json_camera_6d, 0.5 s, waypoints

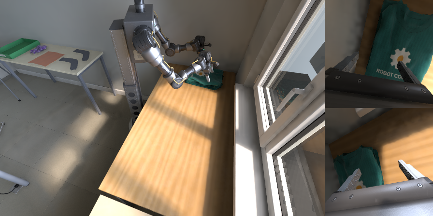R 419 -280 1278, 43 59 68, -39 80 -45, 108. L 412 -495 1502, 30 68 67, -28 73 -62, 110. Base. Camera 963, -3 -66 -75
{"right": {"position": [0.419, -0.280, 1.278], "rotation": [0.817, 0.073, -0.572, -0.388, 0.803, -0.452], "gripper": 0.108}, "left": {"position": [0.412, -0.495, 1.502], "rotation": [0.912, -0.005, -0.410, -0.276, 0.733, -0.622], "gripper": 0.110}, "base": [0.000, 0.000, 0.000]}

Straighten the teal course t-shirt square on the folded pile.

{"right": {"position": [0.413, -0.282, 1.384], "rotation": [0.839, -0.030, -0.543, -0.318, 0.783, -0.534], "gripper": 0.108}, "left": {"position": [0.412, -0.495, 1.502], "rotation": [0.912, -0.006, -0.411, -0.276, 0.733, -0.621], "gripper": 0.110}, "base": [0.000, 0.000, 0.000]}
